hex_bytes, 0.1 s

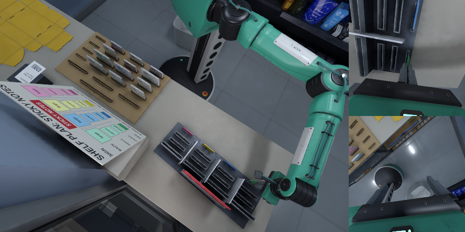R -343 455 998, 0 100 0, -51 0 86, 110. L 415 723 -57, 0 100 0, 64 0 77, 2. Base. Camera 795, 7 94 32, 100 -8 0

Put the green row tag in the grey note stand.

8008008008008008000008037FE80F800800800FFF800800800
